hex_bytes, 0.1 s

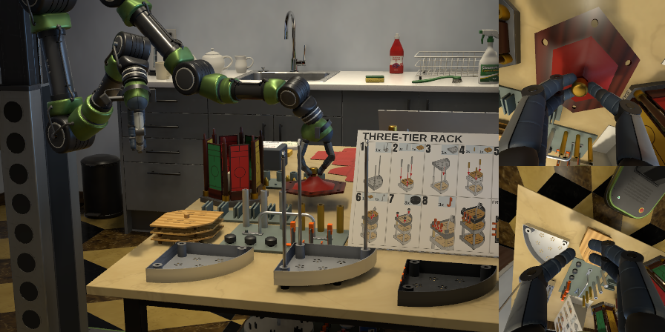R -273 376 1881, 0 100 0, -22 0 98, 19, tips 0 -18 145, 12 18 147, -12 17 146. L 177 536 2250, -6 100 0, 100 6 -5, 14, tips 0 15 145, 12 -16 147, -12 -15 146. Base. Camera 639, -1 22 97, 100 2 0

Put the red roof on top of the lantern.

800800800800800800D9E800800800800800800800800800800800800800800800FFF800800800800800800800800800800800800
